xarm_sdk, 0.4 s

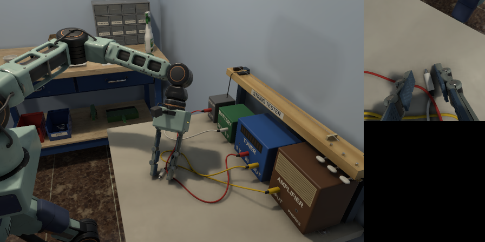R 437 -28 845, -32 -42 -85, -79 62 -1, 40. Camera 302 -615 1390, 26 81 -53, 95 -31 1
arm.set_servo_cartesian([436.6, -27.6, 845.2, -179.6, -32.2, -128.3])
arm.set_gripper_position(245)

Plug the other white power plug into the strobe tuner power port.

arm.set_servo_cartesian([441.2, -13.0, 845.1, -179.6, -32.2, -127.9])
